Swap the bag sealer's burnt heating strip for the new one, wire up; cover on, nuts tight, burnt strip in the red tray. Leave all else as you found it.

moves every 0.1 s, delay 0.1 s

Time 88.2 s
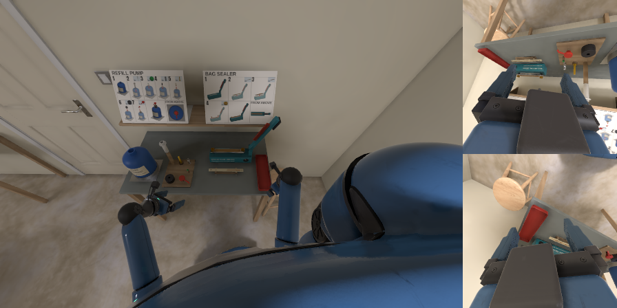C553 R558688332503597525420517442094e544653241 L432685318530578554411503545094e448654215

hold
B502500498
B507499494
B513497489
B519496484
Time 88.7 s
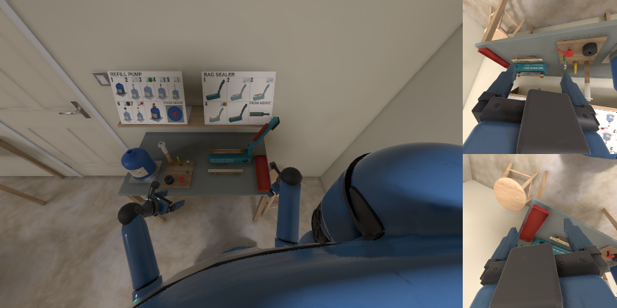C553 R558688332503597525420518443094e544653243 L432685319530578555411503545094e448655217

B525495479
B530494474
B533493471
B536492469
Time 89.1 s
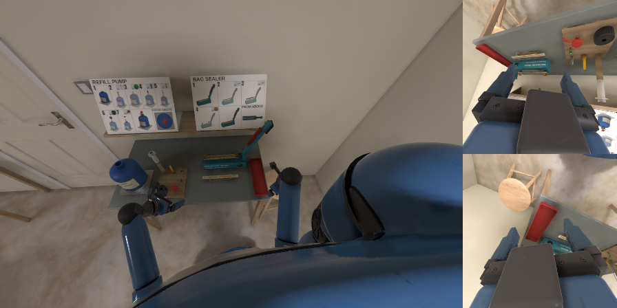C553 R558688332503597525420517442094e544653240 L432685318530578554411503545094e448654213

B538491468
B538491467
B537492467
B535492468
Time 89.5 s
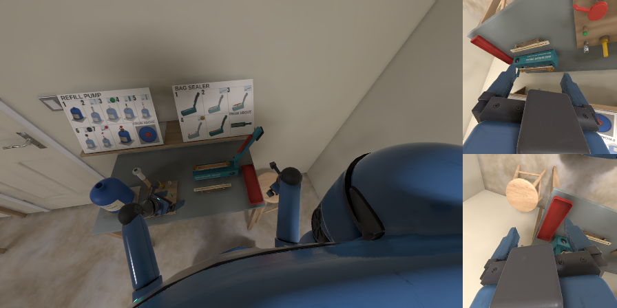C553 R558688332503597525420517442094e544653241 L432685318530578554411503545094e448654215

B533493471
B529494475
B524495479
B519496483
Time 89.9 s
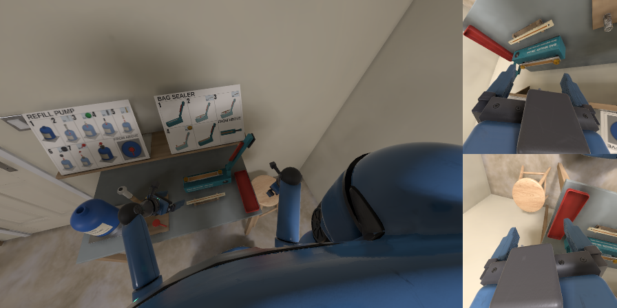C553 R558689331503597524420517442094e544653239 L432686318530578554411503545094e448654213

B513498489
B507499494
hold
hold
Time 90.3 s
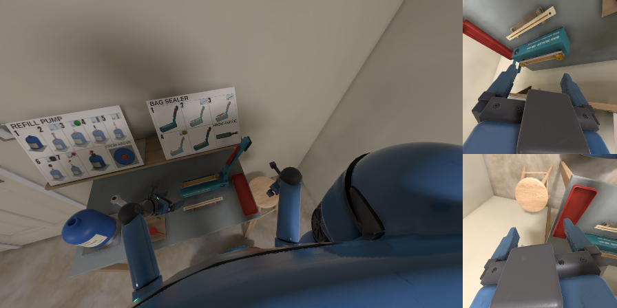C553 R558689331503597524420517442094e544653240 L432686318530578554411503545094e448654214

hold
hold
hold
R498501501500499500462 L500501501501502501462
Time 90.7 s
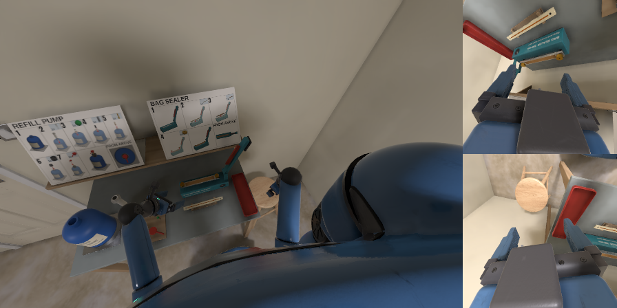C553 R558688332503597525420517442094e543653242 L432685319530578554411503545094e448654216

R488503496500495500500 L502502501505512504500
R475505491500490500500 L504504500509525509500
R464507488501486500500 L504507499513536515500
R456509485501482501500 L505509499514543520500
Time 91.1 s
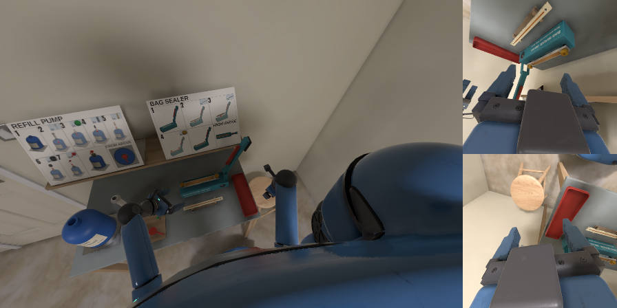C553 R550690329501597525427518434083e544652238 L433687318537576553427489567092e447654216

R453510485500481501500 L504510499512544525500
R452510487500481501500 L503511499510543529500
R452511490500481501500 L502512501508543531500
R452512495501480501500 L500512503506542533500
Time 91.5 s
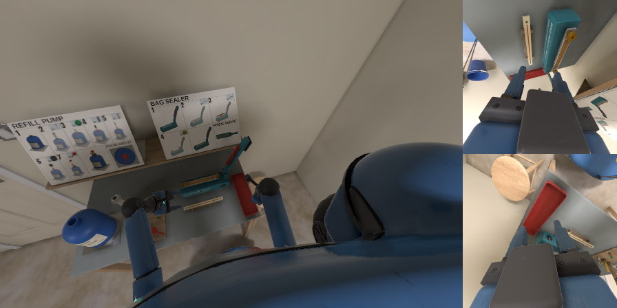C553 R529695323494597525448518416056e552651232 L435692318537583541494458591056e445655221

R452511505501481500500 L498512507506541533500
R453511514500483500500 L497512510506542532500
R457510524500485500500 L496512515507543530500
R462509532501487499500 L495511519508544528500
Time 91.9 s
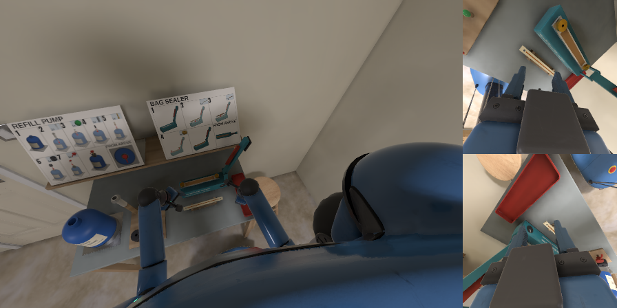C553 R509700327488597523473519406056e555653242 L434697322515593532568466565056e444654226

R466508536501488499500 L495510522508546525500
R469508538501489499500 L496510525507548522500
R470507539501490498500 L496510527503550519500
R470507538500491498500 L495510528499550518500
